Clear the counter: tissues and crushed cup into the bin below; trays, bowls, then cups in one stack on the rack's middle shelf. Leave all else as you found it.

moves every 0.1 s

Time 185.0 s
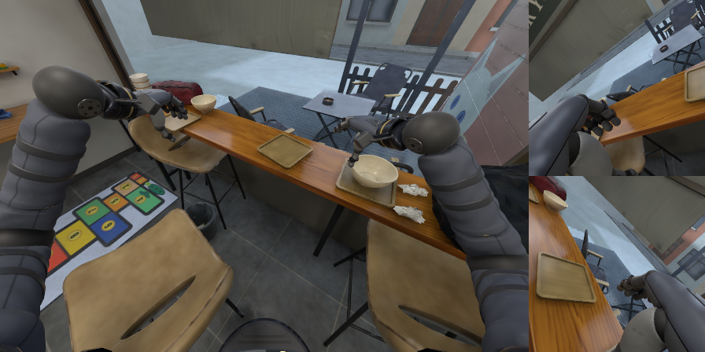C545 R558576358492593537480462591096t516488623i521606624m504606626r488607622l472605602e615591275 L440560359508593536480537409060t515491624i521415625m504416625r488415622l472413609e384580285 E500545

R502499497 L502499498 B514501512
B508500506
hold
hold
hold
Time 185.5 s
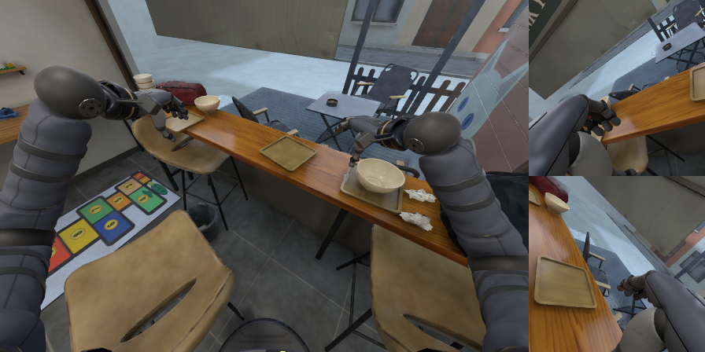C545 R558576358492593537480462590096t516488623i521606624m504606626r488607622l472605602e614591278 L440560359508593536480537409060t515491624i521415625m504416625r488415622l472413609e384580286 E500545

hold
R499500501 L499500501
hold
hold
hold
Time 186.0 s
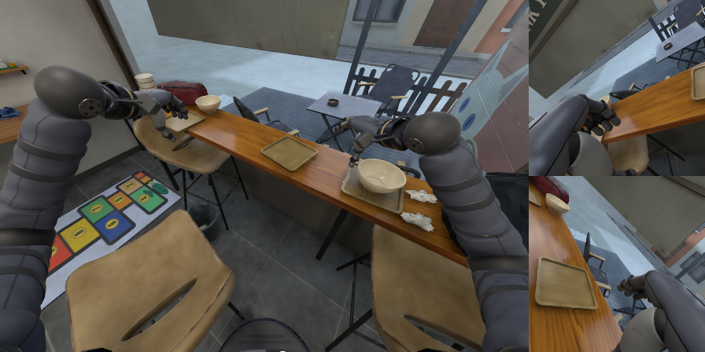C545 R558576358492593537480462590096t516488623i521606624m504606626r488607622l472605602e614591278 L440560359508593536480537409060t515491624i521415625m504416625r488415622l472413609e384580286 E500545

hold
hold
hold
hold
hold
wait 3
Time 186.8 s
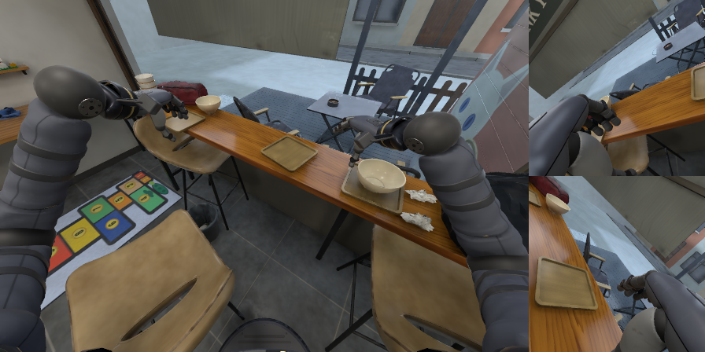C545 R558576358492593537480462590096t516488623i521606624m504606626r488607622l472605602e614591278 L440560359508593536480537409060t515491624i521415625m504416625r488415622l472413609e384580286 E500545

R520500496497507502500
R540500492494513504500
R550499489493516505500
R550499489492516504500
R549499490492516504500
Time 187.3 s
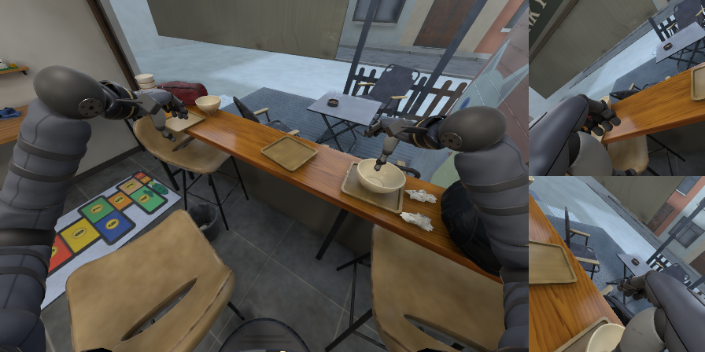C545 R579576353493596528505472596096t516488623i521606624m504606626r488607622l472605602e621588270 L440560359508593536480537409060t515491624i521415625m504416625r488415622l472413609e383580286 E500545

R547499491492516504500
R547499491492516504500
R547501490493516504500
R545507491493515504500
R541515492493514504500
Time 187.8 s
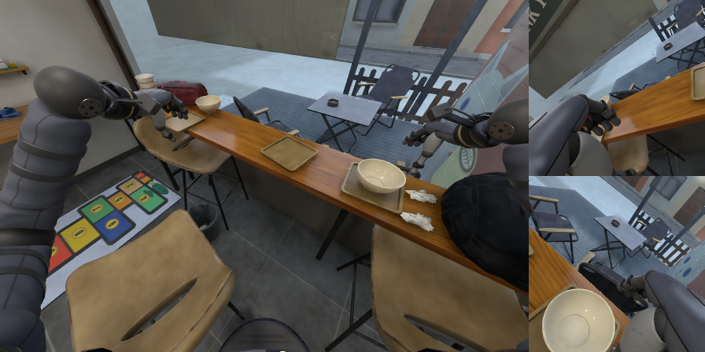C545 R604578348492598517535487593096t516488623i521606624m504606626r488607622l472605602e628583261 L440560359508593536480537409060t515491624i521415625m504416625r488415622l472413609e384580286 E500545

R535525493494512503500
R531533494495509502500
R527540495496508502500
R525544495497508501500
R524546495496508501500
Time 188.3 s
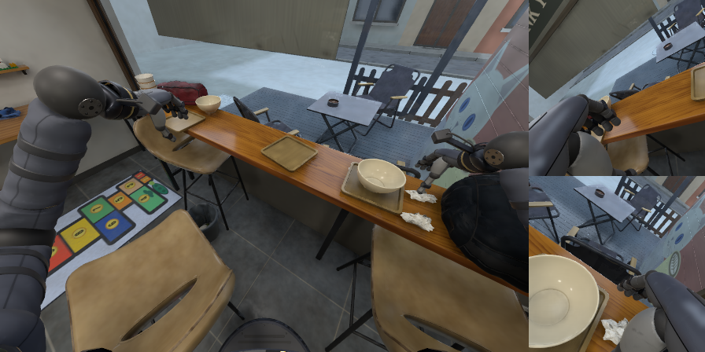C545 R620598345489599510550497586096t516488623i521606624m504606626r488607622l472605602e629587249 L440560359508593536480537409060t515491624i521415625m504416625r488415622l472413609e384580286 E500545

R523543495496507502500
R515527497498505501500
R505510499
hold
hold
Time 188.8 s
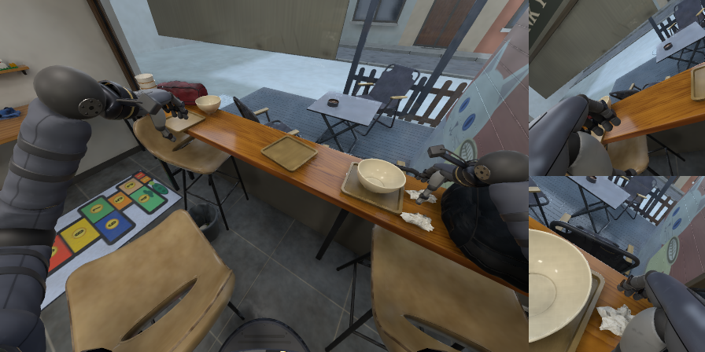C545 R625608343489599508555500583096t516488623i521606624m504606626r488607622l472605602e628591245 L440560359508593536480537409060t515491624i521415625m504416625r488415622l472413609e384580286 E500545

hold
hold
hold
R500500501
hold
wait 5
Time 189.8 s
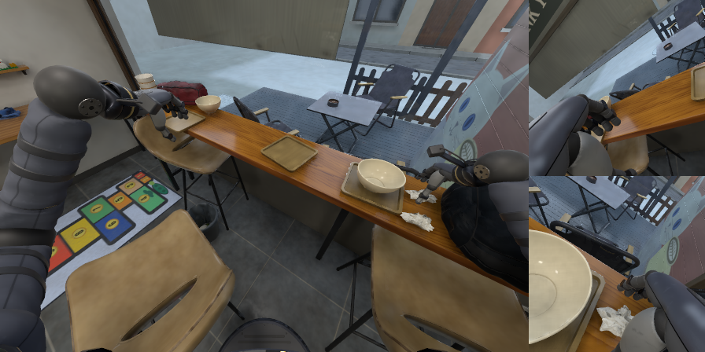C545 R625608344489599508555500583096t516488623i521606624m504606626r488607622l472605602e628591246 L440560359508593536480537409060t515491624i521415625m504416625r488415622l472413609e384580286 E500545

hold
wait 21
R500512501
R500524502
R500527503
R498522504
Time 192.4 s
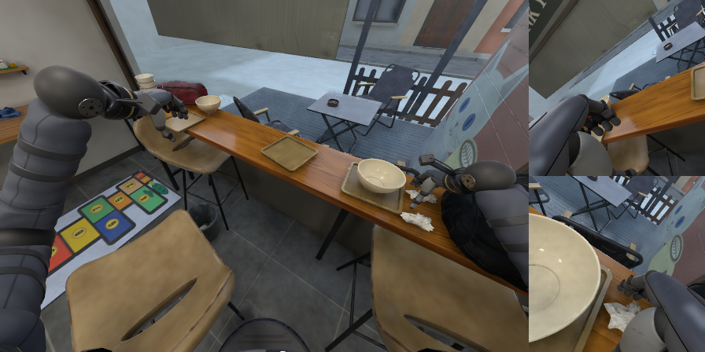C545 R625616345489599508555500583096t516488623i521606624m504606626r488607622l472605602e626594244 L440560359508593536480537409060t515491624i521415625m504416625r488415622l472413609e384580286 E500545

R490513507499501500500
R482505510
R476500514500501500500
R471500516t501500500
R469500517500502500500i501500500
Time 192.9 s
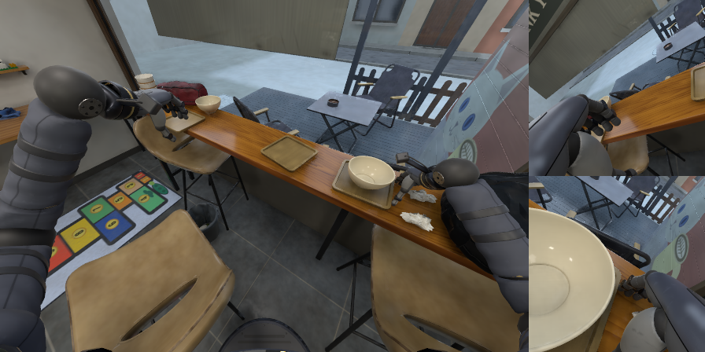C545 R613619351489599507557500582096t514488623i520606624m504606626r488607622l472605602e622598252 L440560359508593536480537409060t515491624i521415625m504416625r488415622l472413609e384580286 E500545

R470500517500502500500
R470500517500502500500t502500500
R470500516i501500500
R470500516501502500500
R471500516t502500500
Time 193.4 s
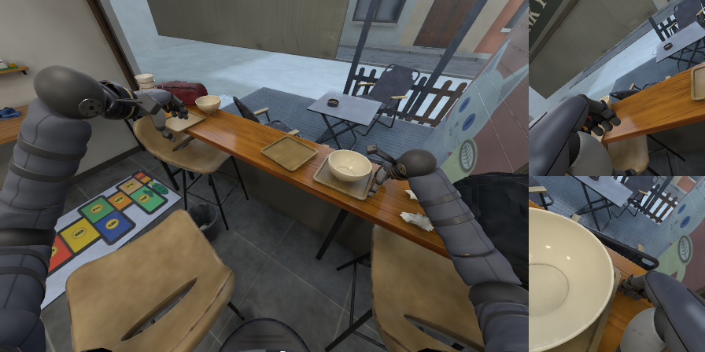C545 R598619360489599508560500580096t514488623i521606624m504606626r488607622l472605602e614603265 L440560359508593536480537409060t515491624i521415625m504416625r488415622l472413609e384580286 E500545

R475500514500501501500i501500500
R480500512t503500500i501499500
R485500510i501498501
R486500508i501496501
R484500509t502501500i501496501
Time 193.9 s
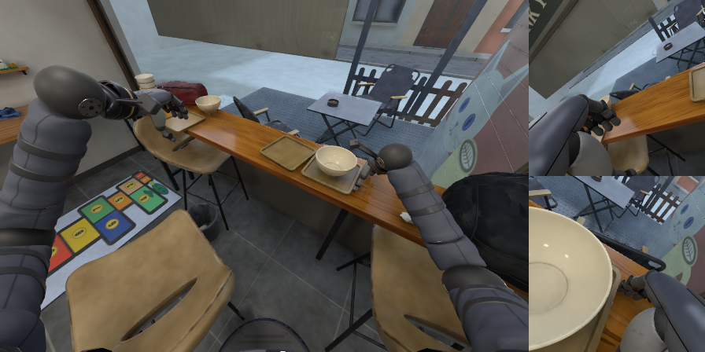C545 R588619366488599508560501580096t516488623i521603625m504606626r488607622l472605602e607605273 L440560359508593536480537409060t515491624i521415625m504416625r488415622l472413609e383580286 E500545

R481500512i501496501
R476500515500500500500t501502500i501494502
R474500516t501503500i501493502
R472500517t501504501
R472500517i502497501
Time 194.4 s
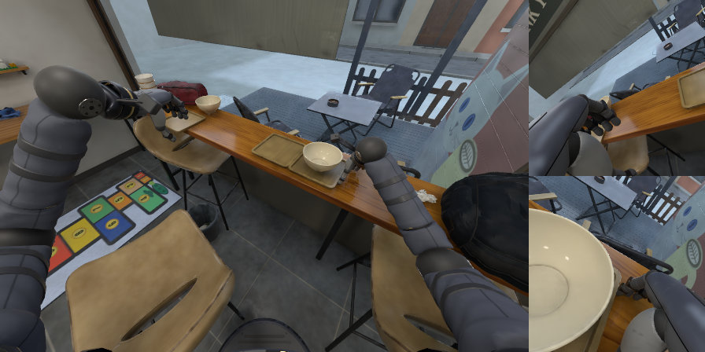C545 R576619374489599508561501580095t516491623i520597626m504606626r488607622l472605602e598605282 L440560359508593536480537409060t515491624i521415625m504416625r488415622l472413609e384580286 E500545

R472500517i502499500
R472500517
R472500517
R472500517i501500500
R473501517
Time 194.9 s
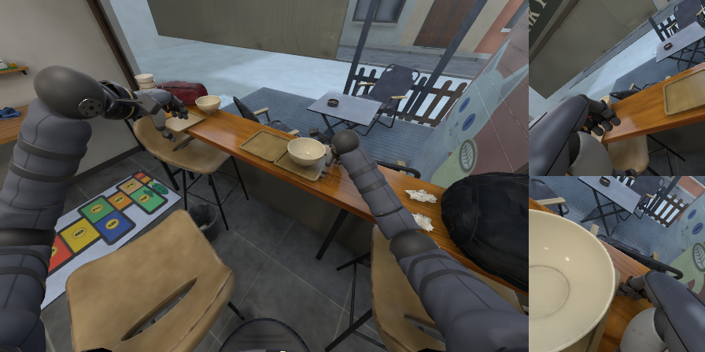C545 R561619383489599508560501580094t515493623i521597626m504606626r488607622l472605602e587604292 L440560359508593536480537409060t515491624i521415625m504416625r488415622l472413609e384580286 E500545

R472500517
R472500517
R472500518i500499500
R472500517t503500500
R472500517i501498500e479488514
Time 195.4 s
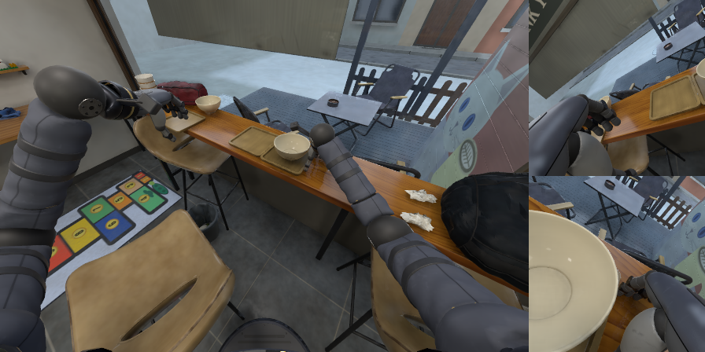C545 R547619392489599508560501580094t515493623i520597626m504606626r488607622l472605602e574600300 L440560359508593536480537409060t515491624i521415625m504416625r488415622l472413609e384580286 E500545

R472500517i501498501
R473500517
R472500517i501498501
R473500517
R472500517t503500500i501498500
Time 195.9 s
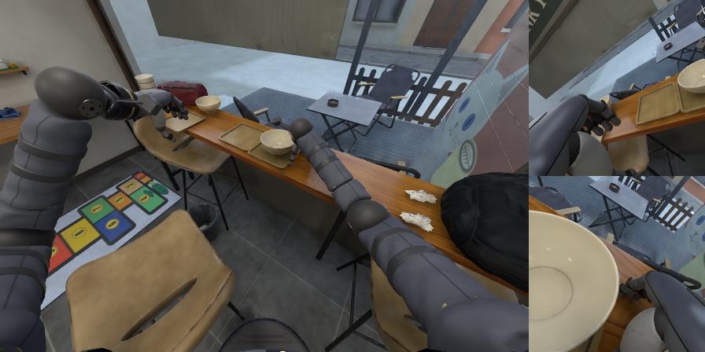C545 R533619401489599508560501580093t516493623i521595627m504606626r488607622l472605602e561593307 L440560359508593536480537409060t515491624i521415625m504416625r488415622l472413609e384580286 E500545

R473500517
R477500514i501501500
R482500511
R485500509
R487500508e489486505
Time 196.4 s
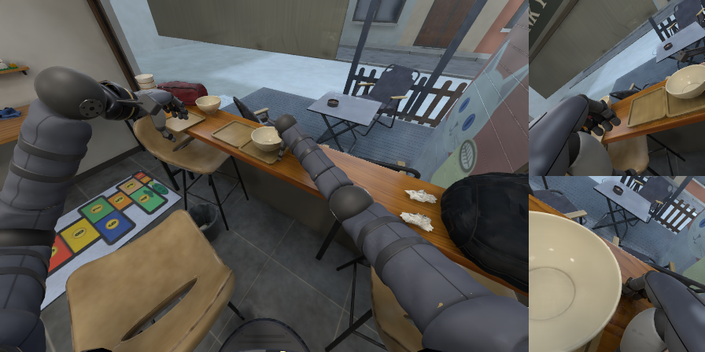C545 R522619407489599508560500580093t516493623i521596627m504606626r488607622l472605602e550584311 L440560359508593536480537409060t515491624i521415625m504416625r488415622l472413609e384580286 E500545

R493500505
Ri500501499
Rt501500500i500502499
R500500500i500501500
Ri500500501
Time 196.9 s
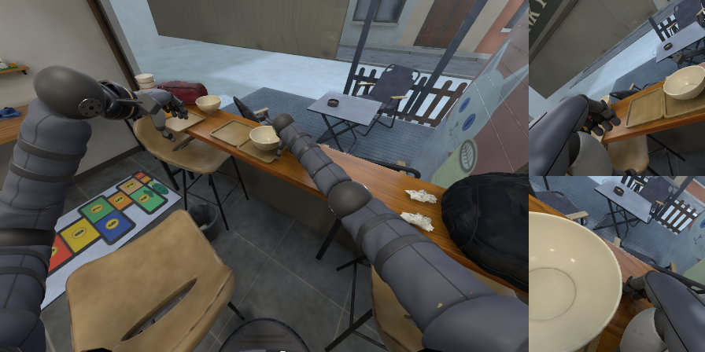C545 R521619408489599508560500580094t517493623i521597626m504606626r488607622l472605602e548582312 L440560359508593536480537409060t515491624i521415625m504416625r488415622l472413609e384580286 E500545

Ri500506499
Ri500508498
hold
R502499499t499508503i500498500m500496500r500495500l500497502
R506492496t498517502i500488501m500488500r500488500l501491505
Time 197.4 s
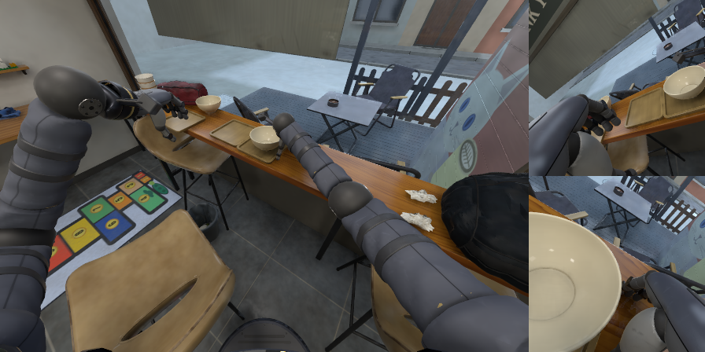C545 R522618407489599508560500580091t516497625i521601625m504604626r488604622l472603603e549582312 L440560359508593536480537409060t515491624i521415625m504416625r488415622l472413609e384580286 E500545

R509484494t498514501i500487501r500488500
R507475494t499507499i500490500m500489500r500488500l500491504
R506468495t500499499i500491500m500489500r500489500l500490503
R507467490502496499500t500501499i500498499m500495499r500495500l500492502
R512471482504491497500i500497500m500495500r500496500
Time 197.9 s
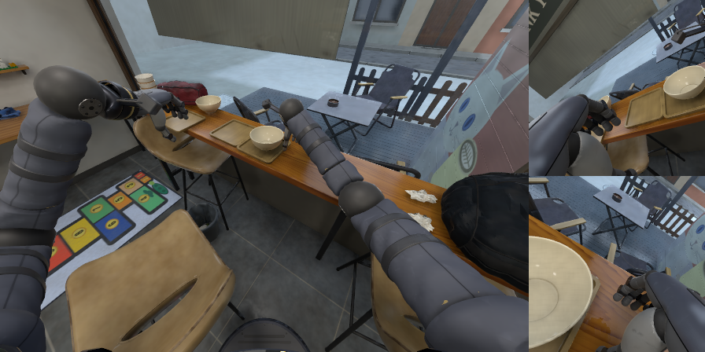C545 R526604403489599510557498582064t515508624i521586625m504588625r488587622l473587609e555582312 L440560359508593536480537409060t515491624i521415625m504416625r488415622l472413609e384580286 E500545

R519477474505487496500t500503500i500501500m500499500
R522479469506485496500t500507500i500496500m500497500
R524480466506484496500t500502500i500499500m500499500e547518483
R524480465506483495500t500505500i500497500m500498500
R523481465507483495500t500496500i501500500m500499500
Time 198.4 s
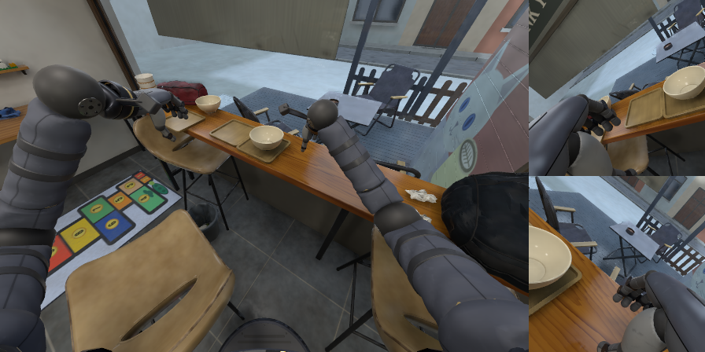C545 R538592387494598520531483593055t515514624i521584626m504584625r488585622l473587609e577592304 L440560359508593536480537409060t515491624i521415625m504416625r488415622l472413609e384580286 E500545

R523481465507483496500
R524480465506483496500t500496500i500501500
R525480466506483495500
R525481466507483495500
R524481466507483496500
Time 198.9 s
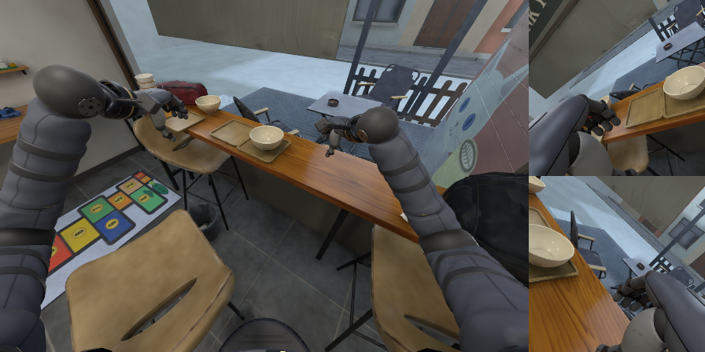C545 R551582368494595531499469595060t515509624i521584626m504584625r488585622l473587609e599595291 L440560359508593536480537409060t515491624i521415625m504416625r488415622l472413609e384580286 E500545

R524480465506483496500
R522481468506484496500e538490467
R514489480504490498500
R505496493
hold
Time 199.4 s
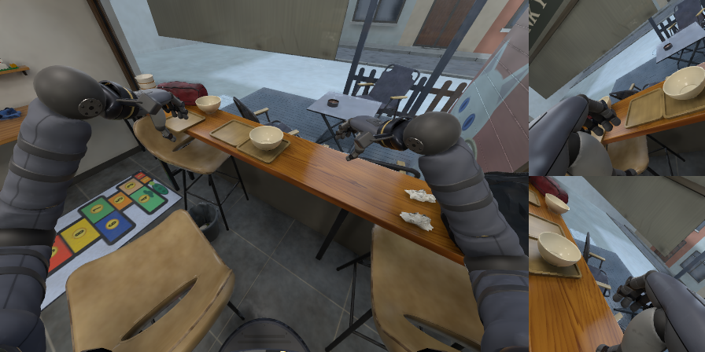C545 R558576358492593537481462591060t515509624i521584626m504584625r488585622l473587609e613592278 L440560359508593536480537409060t515491624i521415625m504416625r488415622l472413609e383580286 E500545

hold
hold
hold
R502500499
hold
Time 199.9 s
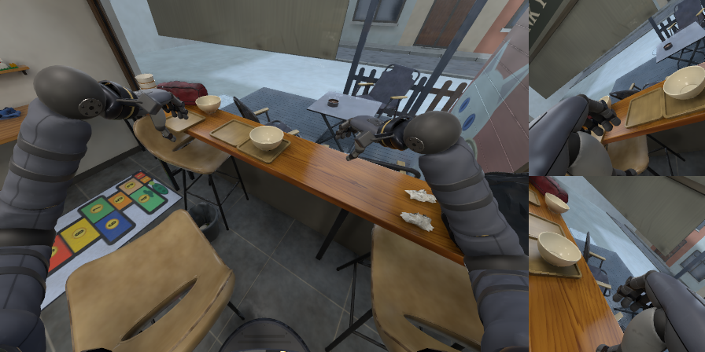C545 R558576358492593537481463591060t515509624i521584626m504584625r488585622l473587609e613592278 L440560359508593536480537409060t515491624i521415625m504416625r488415622l472413609e384580286 E500545

hold
hold
B500500497
B500500489
B500500478
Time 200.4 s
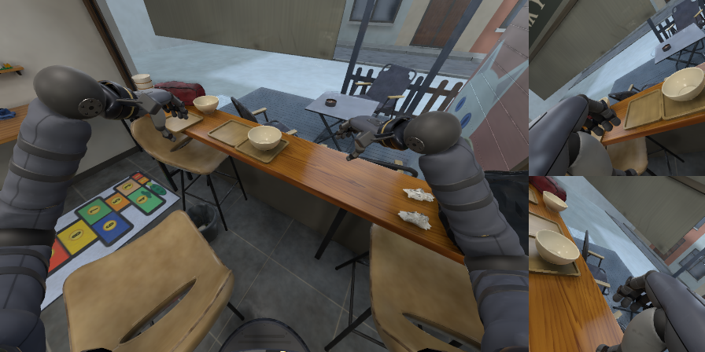C545 R558576358492593536481463591060t515509624i521584626m504584625r488585622l473587609e613592279 L440560359508593536480537409060t515491624i521415625m504416625r488415622l472413609e384580285 E500545

R502500499 L502500500 B500500466
B500500455
B500500445
R502500499 L502499500 B500500437
B500500430
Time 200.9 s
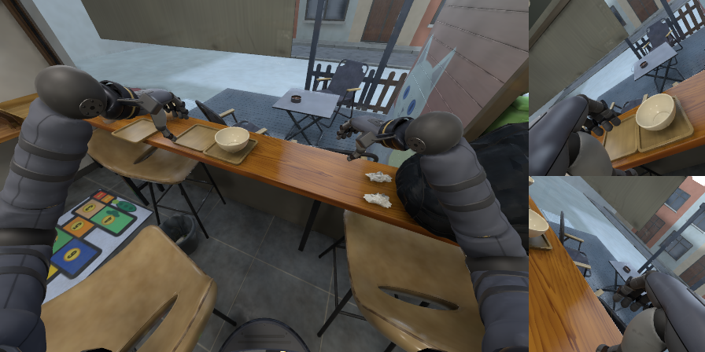C545 R559576358492593536481463591060t515509624i521584626m504584625r488585622l473587609e612592280 L441560359508593536480537409060t515491624i521415625m504416625r488415622l472413609e382580283 E500545

B500500425
L501500500 B500500423
B500500421
B500500421
B500500423
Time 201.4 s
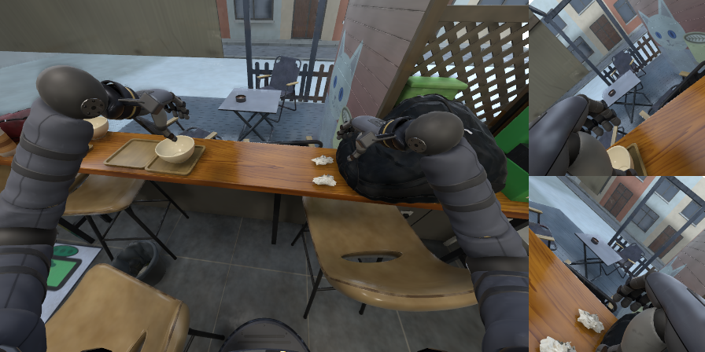C545 R559576358492593536481463591060t515509624i521584626m504584625r488585622l473587609e612592281 L441560359508593536480537409060t515491624i521415625m504416625r488415622l472413609e382580283 E500545

B500500427
B500500432
B500500440
B500500449
R499500500 L498500499 B500500458
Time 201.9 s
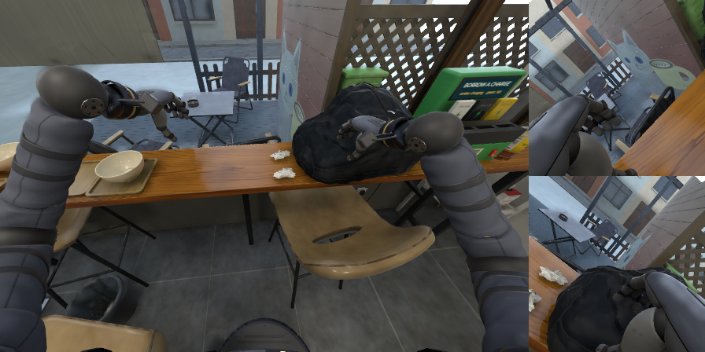C545 R559576358492593536481463591060t515509624i521584626m504584625r488585622l473587609e613592279 L441560359508593536480537409060t515491624i521415625m504416625r488415622l472413609e383580285 E500545

B500500469
R498500500 B500500481
B500500492
R498499501 L498500499
hold
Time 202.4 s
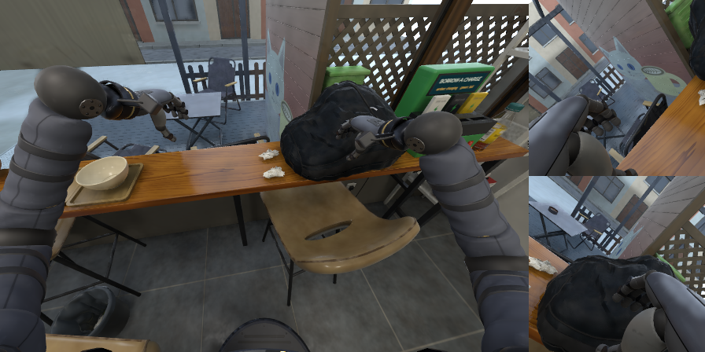C545 R558576358492593537481463591060t515509624i521584626m504584625r488585622l473587609e614592278 L440560359508593536480537409060t515491624i521415625m504416625r488415622l472413609e384580286 E500545

R499500500 L499500500
hold
hold
hold
hold
R505498499499498498500t500501500r500498500l500498500 L519511504500498501500
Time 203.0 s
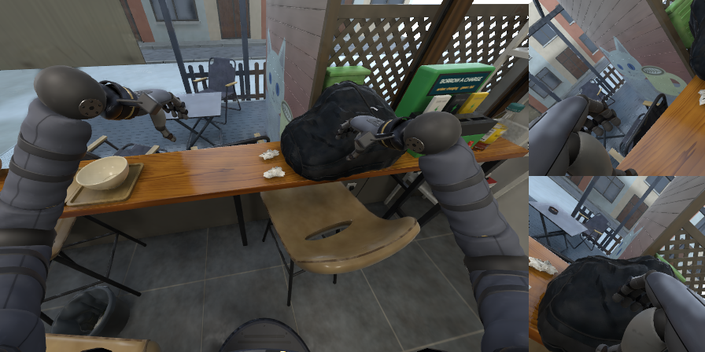C545 R558576358492593536481463591060t515509624i521584626m504584625r488585622l473587609e614592278 L440560359508593536480537409060t515491624i521415625m504416625r488415622l472413609e384580286 E500545

R511496497499496495500t500505500i500498500m500499500 L539521509499495502500
R515496497499496494500t500501500l500499500 L550525512499494502500
R515496498499496494500t500504500m500498500 L550525512500494502500
R513495497498495494500t500499500m500499500 L548526511500494502500
R512494496498495494500 L545526510499494502500
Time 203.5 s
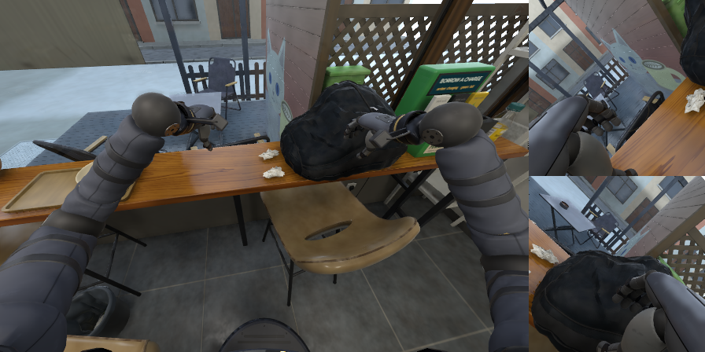C545 R565574356499594534471467590055t515513624i521582626m504583625r488584622l473585609e617587276 L463573365501594535488535407060t515491624i521415625m504416625r488415622l472413609e400585298 E500545

R512495496499496494500t500498500 L545526510499494502500
R513496496499496495500 L547525511500495503500
R514496497498495495500 L548525511500495503500
R514496497498495494500 L547525511499494502500
R512495497499496494500 L546526511499494501500e543502510
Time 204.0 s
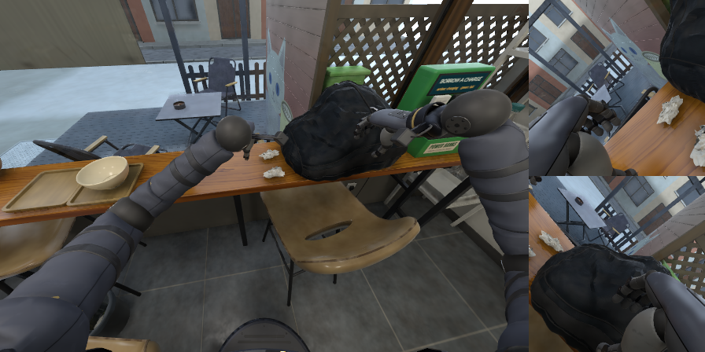C545 R572572355506595531460474588056t515511624i521582626m504583625r488583622l473585609e621583274 L488587371493594533497533406060t515491624i521415625m504416625r488415622l472413609e424589307 E500545

R512495496499496494500 L546525511500494502500e543500508
R512495496498495494500 L546525511500495502500e546500505
R512496497498495495500 L544523509500495502500e544500502
R508498498499497497500 L528515505
L509505502
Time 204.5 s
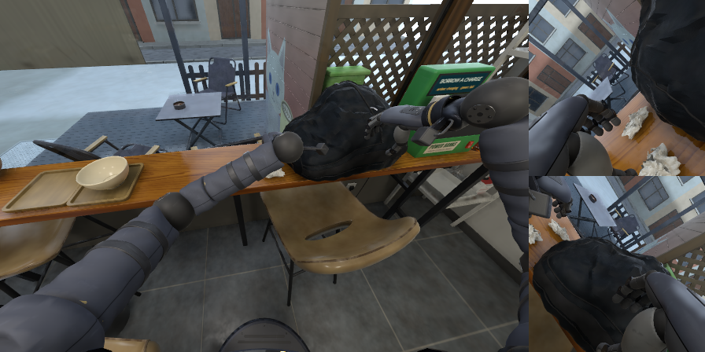C545 R578570353513595530451480585056t515511624i521582626m504583625r488583622l473585609e623579272 L510599375487594532504532405060t515491624i521415625m504416625r488415622l473413609e445589309 E500545

hold
hold
hold
L501500500
L503500500
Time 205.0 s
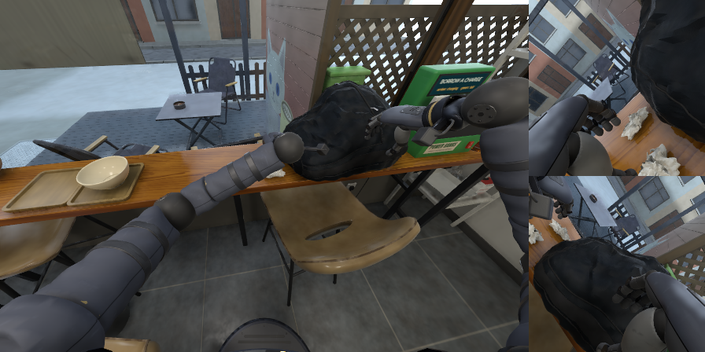C545 R579570353513595530451480585056t515511624i521582626m504583625r488583622l473585609e624579272 L510599376487594532504533406060t515491624i521415625m504416625r488415622l472413609e446589309 E500545

R500500501 L502501500
hold
L500500500
hold
hold
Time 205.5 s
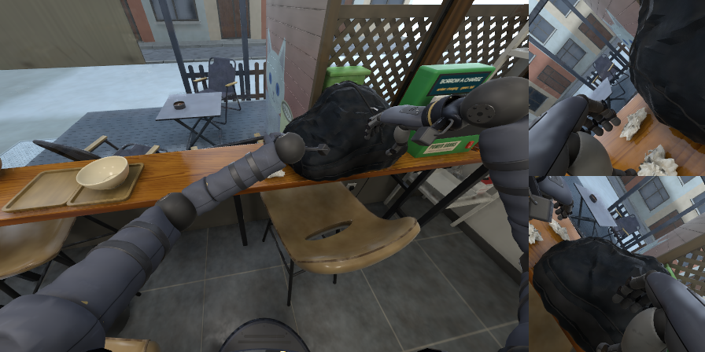C545 R579570353513595530451480585056t515511624i521582626m504583625r488583622l473585609e624579272 L511599376488594532504533406060t515491624i521415625m504416625r488415622l472413609e446589309 E500545

L507505504500493500500t500506500i500494500m500493500r500493500l500496499e513492503
L513510507500487500500t500510500i500490500m500490500r500490500l500493498e524485505
L513517507500488500500e521486504
L508523504500493500500e512493502
L502526502500497500500e502499500
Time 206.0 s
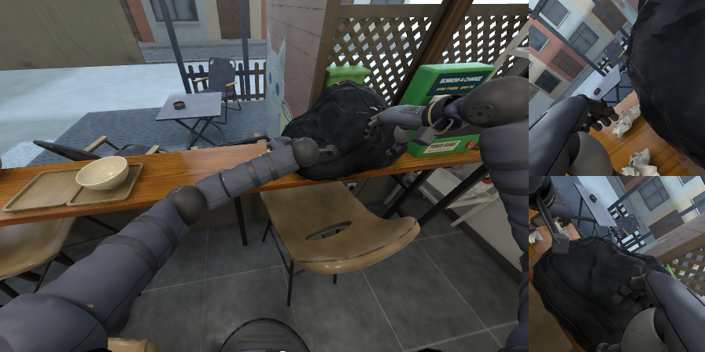C545 R578570353513595530451480585056t515511624i521582626m504583625r488583622l473585609e623579272 L515606378483594529519532407080t515500624i521406625m504406625r488406622l472407607e453584310 E500545

L499525500l500499500e498499501
L498520499e496499501
L499514499l500498499e497499501
L500508500
hold
